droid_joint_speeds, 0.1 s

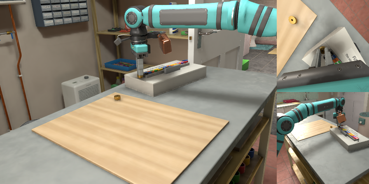R joints -14 31 58 0 90 138, 933 219 85, 0 0 -100, 83 -55 0, 13. Base. Camera 235 954 377, 65 -67 -35, -73 -68 -6

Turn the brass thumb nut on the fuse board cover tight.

[0.01, 0.02, -0.04, 0.01, 0.05, 1.03, 0.88, 0.000, 0.000, 0.00]
